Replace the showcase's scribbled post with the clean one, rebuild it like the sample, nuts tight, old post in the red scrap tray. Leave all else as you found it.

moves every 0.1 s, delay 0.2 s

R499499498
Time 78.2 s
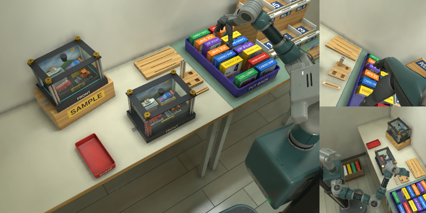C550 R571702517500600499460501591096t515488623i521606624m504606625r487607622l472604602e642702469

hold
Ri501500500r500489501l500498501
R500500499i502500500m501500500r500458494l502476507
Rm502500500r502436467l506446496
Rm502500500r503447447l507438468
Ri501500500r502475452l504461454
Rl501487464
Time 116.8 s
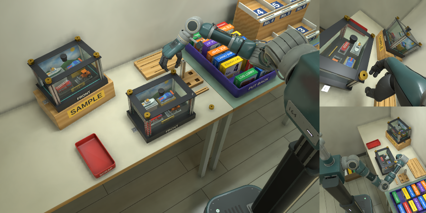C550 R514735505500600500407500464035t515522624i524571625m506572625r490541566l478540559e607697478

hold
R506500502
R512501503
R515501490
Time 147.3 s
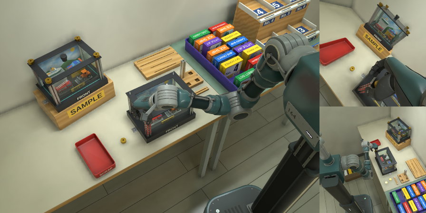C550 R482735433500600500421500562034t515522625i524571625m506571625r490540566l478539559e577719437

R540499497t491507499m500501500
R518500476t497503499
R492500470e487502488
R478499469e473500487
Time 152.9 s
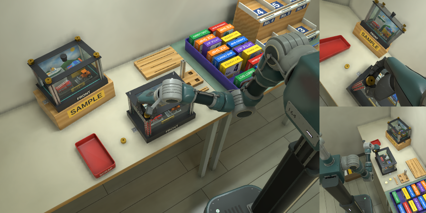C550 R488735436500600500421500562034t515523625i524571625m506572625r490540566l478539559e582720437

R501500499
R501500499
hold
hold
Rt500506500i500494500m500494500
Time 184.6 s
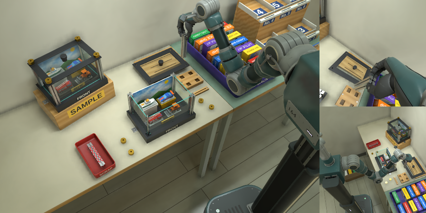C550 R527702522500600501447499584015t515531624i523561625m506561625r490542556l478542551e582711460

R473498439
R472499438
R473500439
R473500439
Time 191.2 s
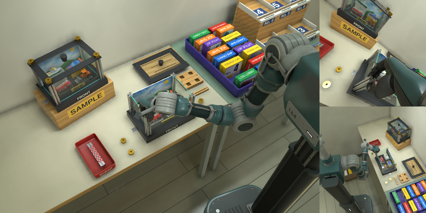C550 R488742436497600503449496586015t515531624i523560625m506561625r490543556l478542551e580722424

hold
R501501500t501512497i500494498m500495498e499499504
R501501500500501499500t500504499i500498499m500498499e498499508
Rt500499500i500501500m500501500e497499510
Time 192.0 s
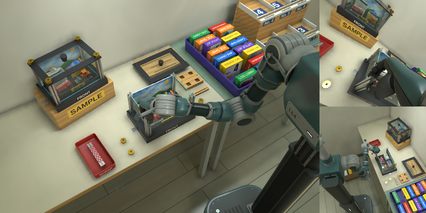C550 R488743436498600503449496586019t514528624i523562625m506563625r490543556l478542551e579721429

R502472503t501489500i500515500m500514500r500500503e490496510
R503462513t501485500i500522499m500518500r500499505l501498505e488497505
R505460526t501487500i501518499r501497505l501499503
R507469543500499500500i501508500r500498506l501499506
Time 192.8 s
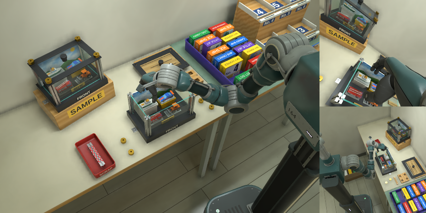C550 R491725461498600503448497586058t515511624i524584625m506583625r490541564l479539558e577718444

R510499568500499499500e512489532
R510499568500499500500e510488530
R511499568e508488527
R511499568500499500500e505486526
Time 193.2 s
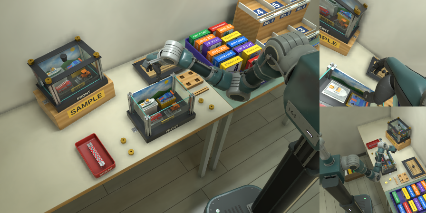C550 R495725490499600502447498585057t515511624i524583625m506583626r490541566l478539559e582713456

R510499568e502484526
R510499568500499500500e500482526
R510500568e497481526
R510506567e495480524
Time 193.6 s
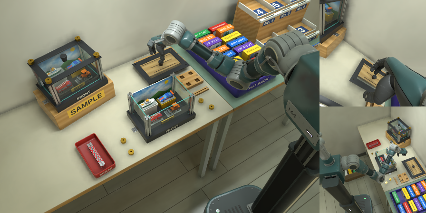C550 R499725519500600500446499584057t515511624i524583625m506583626r490541566l478539559e583707467

R509516563500499500500
R508533551
R506548537
R503559520
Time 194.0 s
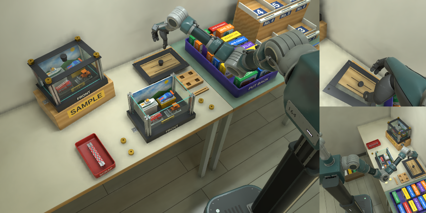C550 R503734547500600499445501583057t515511624i524583625m506583626r490541566l478539559e581699476

R501559508
R501549500
R500534497
R500517497
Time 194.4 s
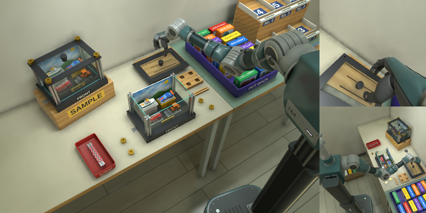C550 R503754551500600500445500583057t515511624i524583625m506583626r490541566l478539559e578700474

R501506498
hold
hold
hold
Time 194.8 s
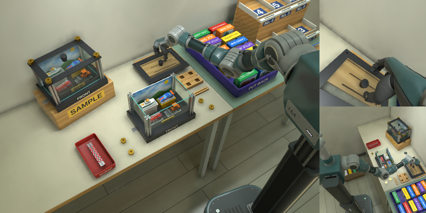C550 R503759551500600500445500583057t515511624i524583625m506583626r490541566l478539559e577701473

hold
R500499498
hold
R500499498
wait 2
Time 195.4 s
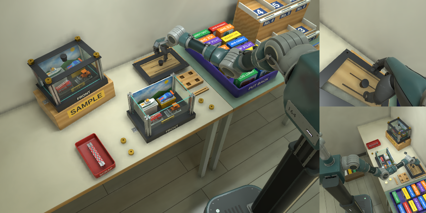C550 R503759551500600500445500583057t515511624i524583625m506583626r490541566l478539559e577701473

R502508498500499500500t500503500i500497500m500497500
R502517498t500509500i500492500m500491500
R502521498500499499500t500512500i500488500m500487500
R501519498500499500500t500512500i500488500m500487500
R500514498t500510500i500488500m500487500
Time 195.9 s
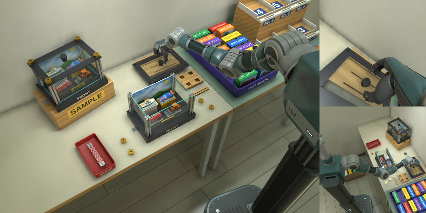C550 R503763550500600500444500583047t515515624i524578626m506577626r490541566l478539559e575701473

R501509498t500509500i500488500m500488499
R501504499t500509500i500494500m500494499
R501503499t500502500i500499499m500498499
Rt501507498i499497498m500496498r500500499l501500499
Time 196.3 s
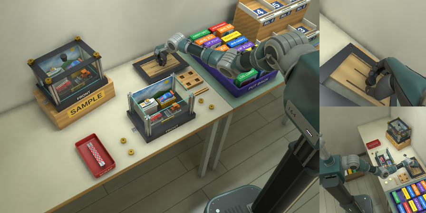C550 R503769550500600500443500582022t515526625i524564626m506563626r490541566l478539559e574700473

Rt502514495i499492497m500492497r500500497l501500497
R501498499t502520493i498489497m499490496
Rr500500497
Rt502519494i498489497m499490496r500500497l501500498
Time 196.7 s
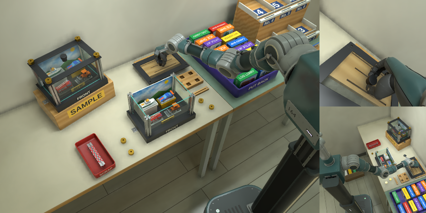C550 R503770550500600500443500582016t516530624i524562625m506560625r490541563l479539557e573700473

Rt502519494m500490496l501501498
Rr500500497l500501498
Rl500500498
R501495498r500501497l500500498
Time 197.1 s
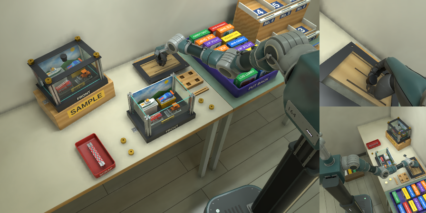C550 R503770550500600500443500582015t515530624i523561625m506559625r490541560l479540555e574700472

R501492498
R501489499r500501498l500501498
R501486499
R501483499r500501498
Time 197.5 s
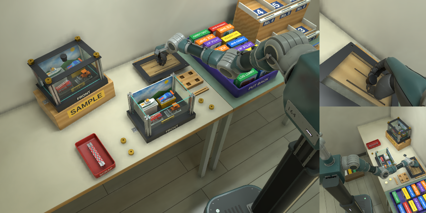C550 R503768550500600500443500582015t516530624i523561625m506559625r490541558l479540553e575701473

R501482498
R501485498
R502490499
hold
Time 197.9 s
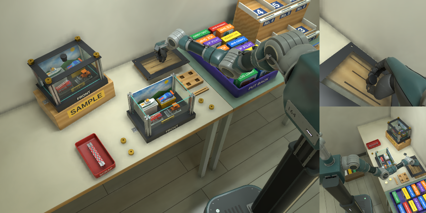C550 R503762550500600500443500582015t516530624i523561625m506559625r490542556l478541551e577701473

R501497499
hold
hold
R501488499
R501476499
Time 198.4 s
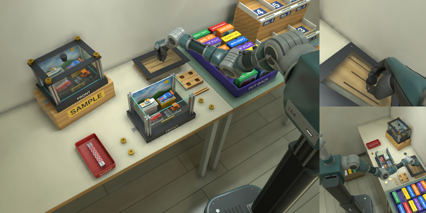C550 R503761550500600500443500582015t516530624i523561625m506559625r490542556l478541551e577701473

R501461499
R501451498
R501443498t500519494r499501500l500501499
R501442496
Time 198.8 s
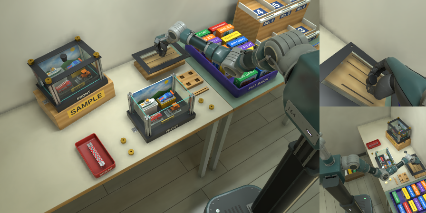C550 R503747550500600500443500582015t516530624i523561625m506559625r490542556l478541551e580700475

R501450488
R501461477
R501476462
R500487451
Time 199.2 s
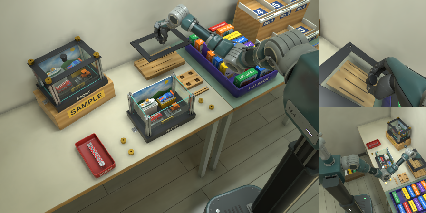C550 R503726544500600500443500582015t514530624i523561625m506559625r490543556l478542551e582699477

R500495443
R500498439e511517481
R500500438
R500500438
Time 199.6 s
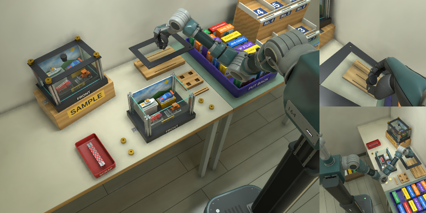C550 R503723524500600500443499582015t514530624i523561625m506559625r490543556l478542551e587706469

R500500438500500500500
R500500438
R500500438
R500499439t502519494
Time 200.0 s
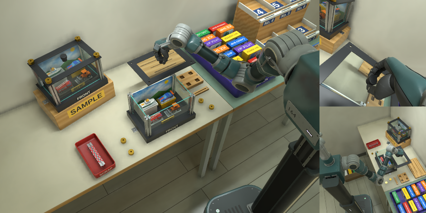C550 R503724498500600501443499582015t514530624i523561625m506559625r490543556l478542551e590712460

R500499442e498509482
R500500448e497507484
R500503461e498506486
R500506473500500500500e501505488
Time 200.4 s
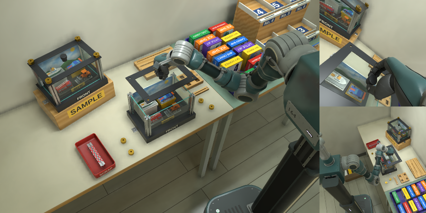C550 R502724474500600501443499582015t515530624i523561625m506559625r490543556l478542551e589716451

R501510485e504503492
R501512494e506502496
R502511499499500500500
R502508500
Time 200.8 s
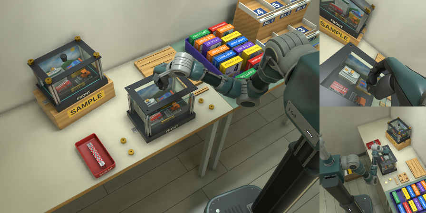C550 R502728467500600501443499582015t515530624i523561625m506559625r490543556l478542551e591718447

R501504500
hold
hold
hold
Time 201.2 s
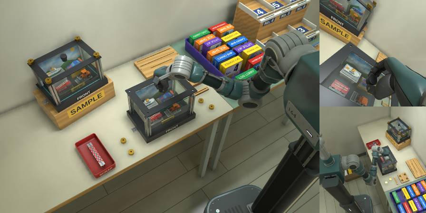C550 R502731467500600500443499582015t515530624i523561625m506559625r490543556l478542551e592718447

R502498499502502501500
R502498498502503501500
R502500498502503501500
R501501499
R501502499500500500500
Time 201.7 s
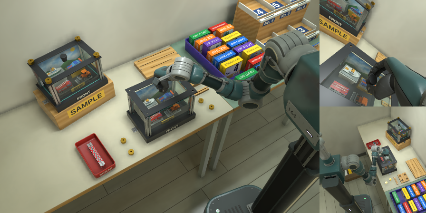C550 R502731467499600503446497584015t515530624i523561625m506559625r490543556l478542551e592719446

R501500499
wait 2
R501498500
hold
R501499500
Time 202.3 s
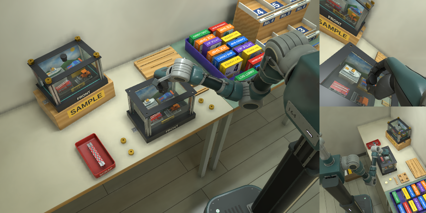C550 R502731467499600503446497584015t515530624i523561625m506559625r490543556l478542551e592719446

R501500499
R501502499
R502503499
R502504499
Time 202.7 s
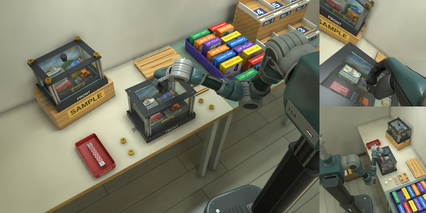C550 R502732467499600503446497584015t515530624i523561625m506559625r490543556l478542551e592719445

R501504499
hold
hold
hold
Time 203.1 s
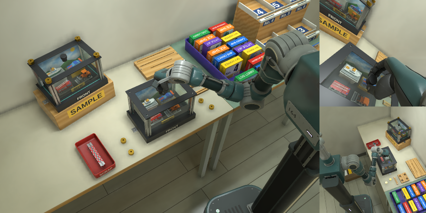C550 R502734467499600503446497584015t515530624i523561625m506559625r490543556l478542551e593719445

R501500500
R501502500t503519494m499490495
R501504500
R501503499
R501501499
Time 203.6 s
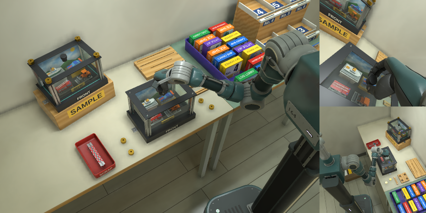C550 R502735467499600503446497584015t515530624i523561625m506559625r490543556l478542551e594719445

R501500499
hold
hold
hold
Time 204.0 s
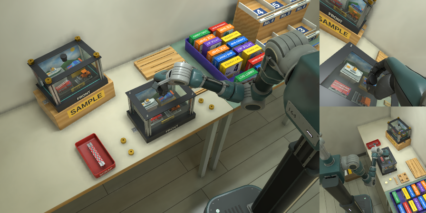C550 R502736467499600503446497584015t515530624i523561625m505559625r490543556l478542551e594719444

Rt502510498i499495499m500495498
R501498500500501500500t499500500i500499500m500499500
Rt500499500i500501500m500501500
R501497499t500499500i500502500m500502500
Rt500499499m500502499
R501495499t500498500i500503500m500503500
R501486498t501491500i500509500m500512500r500498503l500499503
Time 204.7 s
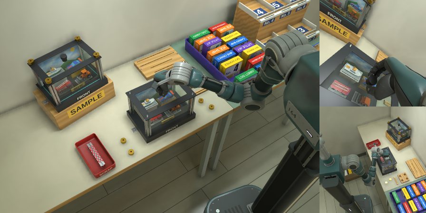C550 R502736467499600503447497585020t514528624i524564625m505561625r490543556l478542551e594719444

R499477495500499500500t501484500i500517499m500519499r501497504
R492475485500497500500t501481500i500519499m501521499r500498506l501498506
R484479473500494500500t500489500i500512500m501513500l501499503e475498501
R475487460499491499500t500496500m501505500r500500503e470499496
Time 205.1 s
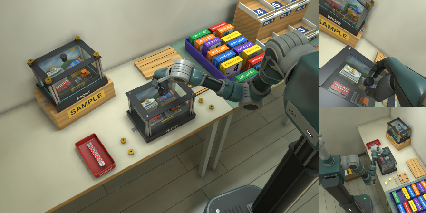C550 R501729466499600503446497584044t515517624i524576625m505576625r490540559l478541553e589719445

R469495451499489499500m500500501r500500502l500500502e468499489
R466499445499488500500i500499500r500500502e467499483
R465500444499487500500r500500502
R466503445499487500500r500500502l500500502
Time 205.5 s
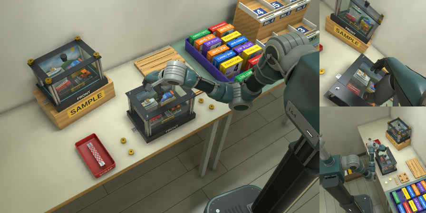C550 R490725448499600502435498576060t515509624i524584625m506584625r490540563l478540557e576718441

R467508447499487500500r500500502
R470521453499489500500
R475535461499491500500l501499501
R484550474499494500500
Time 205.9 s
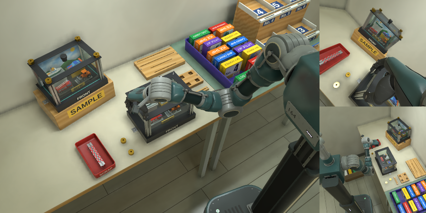C550 R474729424500600501421500562060t515509624i524584625m506584625r490540566l478540559e565717432

R493559485e510504496
R499561494500499501500
R501557499
R501545501
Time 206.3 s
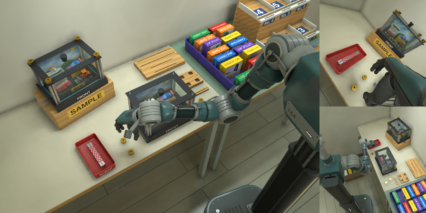C550 R469749416501600500418500557060t515509624i524584625m506584625r490540566l479539560e567718428

R502531501
R502515500
hold
hold
